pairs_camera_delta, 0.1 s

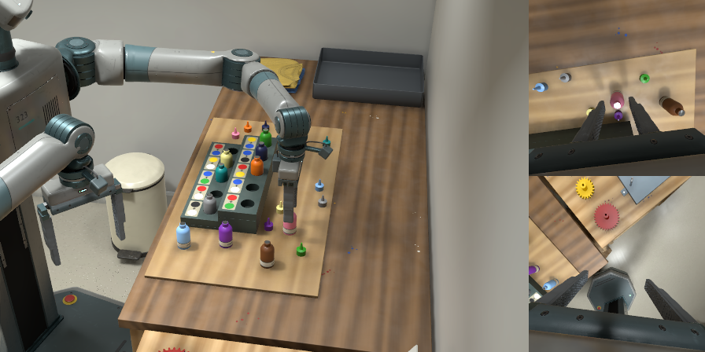R -356 140 1473, 0 82 57, -83 32 -46, 128. L 65 86 1846, 0 82 58, -16 57 -81, 54. Base. Camera 1211, 0 -82 -57

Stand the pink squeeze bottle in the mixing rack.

R: position x=+0 y=+0 z=+0 | L: position x=+1 y=+24 z=+18 rotation rx=+0.0 ry=+0.1 rz=+0.0 | base forward=+0 left=+0 turn_left=+0.0
